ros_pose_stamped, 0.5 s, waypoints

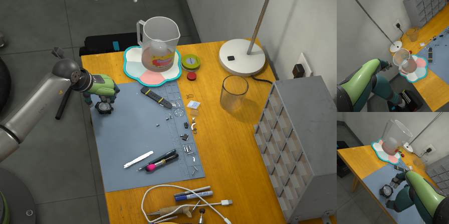R 530 32 794, -1 -1 -100, 89 46 -1, 41, tips 15 19 124, 24 75 125, 7 74 125, -10 40 67, -22 39 60. L 575 280 980, 0 0 -100, -100 -3 0, 96, tips 15 12 123, 21 -106 124, 4 -106 125, -13 -107 122, -28 -104 102. Camera 565 -1006 2131, 10 59 -80, 99 -5 9
right_pose: {position: {x: 0.5302, y: 0.0318, z: 0.7943}, orientation: {x: -0.517, y: -0.856, z: 0.004, w: 0.001}}
right_gripper: {position: 0.0409}
right_thumb: {thumb_x: 0.0153, thumb_y: 0.0188, thumb_z: 0.1243}
right_index: {index_x: 0.0239, index_y: 0.0751, index_z: 0.1252}
right_middle: {middle_x: 0.0065, middle_y: 0.0743, middle_z: 0.1253}
right_ring: {ring_x: -0.0099, ring_y: 0.0402, ring_z: 0.0665}
right_little: {little_x: -0.0216, little_y: 0.0394, little_z: 0.0599}
left_pose: {position: {x: 0.5749, y: 0.2795, z: 0.9803}, orientation: {x: 0.718, y: -0.696, z: 0.000, w: 0.000}}
left_gripper: {position: 0.0960}
left_thumb: {thumb_x: 0.0150, thumb_y: 0.0119, thumb_z: 0.1231}
left_index: {index_x: 0.0211, index_y: -0.1056, index_z: 0.1242}
left_middle: {middle_x: 0.0040, middle_y: -0.1062, middle_z: 0.1253}
left_ring: {ring_x: -0.0126, ring_y: -0.1069, ring_z: 0.1215}
left_little: {little_x: -0.0282, little_y: -0.1044, little_z: 0.1022}

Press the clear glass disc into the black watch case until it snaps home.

right_pose: {position: {x: 0.5352, y: 0.0350, z: 0.8064}, orientation: {x: -0.517, y: -0.856, z: 0.013, w: 0.003}}
right_gripper: {position: 0.0450}
right_thumb: {thumb_x: 0.0153, thumb_y: 0.0153, thumb_z: 0.1243}
right_index: {index_x: 0.0239, index_y: 0.0781, index_z: 0.1252}
right_middle: {middle_x: 0.0065, middle_y: 0.0784, middle_z: 0.1253}
right_ring: {ring_x: -0.0098, ring_y: 0.0403, ring_z: 0.0659}
right_little: {little_x: -0.0211, little_y: 0.0393, little_z: 0.0593}
left_pose: {position: {x: 0.5749, y: 0.2795, z: 0.9802}, orientation: {x: 0.718, y: -0.696, z: 0.000, w: 0.000}}
